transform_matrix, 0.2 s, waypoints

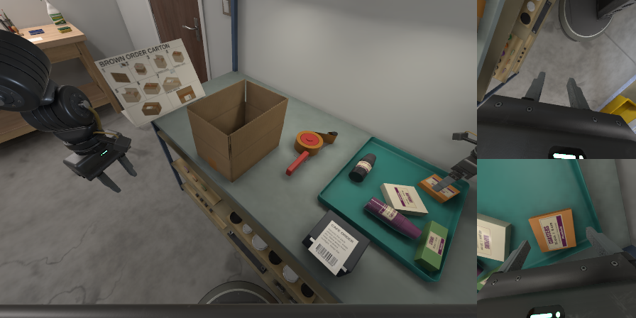R 475 -716 905, -1 0 -100, 41 -91 0, 110. L 397 297 1032, -5 -9 -99, -91 42 1, 44. Base. Head 0 49. Camera 128 0 1428, 65 0 -76, 0 -100 0
right matrix: 0.910 0.414 -0.007 0.475 0.414 -0.910 -0.001 -0.716 -0.006 -0.002 -1.000 0.905; gripper: 0.110
left matrix: -0.415 -0.909 -0.049 0.397 -0.904 0.418 -0.093 0.297 0.105 0.006 -0.994 1.032; gripper: 0.044
base: 0.000 0.000 0.000
head: -0.001 0.861

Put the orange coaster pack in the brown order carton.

right matrix: 0.910 0.415 -0.003 0.475 0.415 -0.910 0.000 -0.716 -0.003 -0.002 -1.000 0.875
left matrix: -0.415 -0.909 -0.050 0.397 -0.904 0.418 -0.093 0.298 0.105 0.006 -0.994 1.032
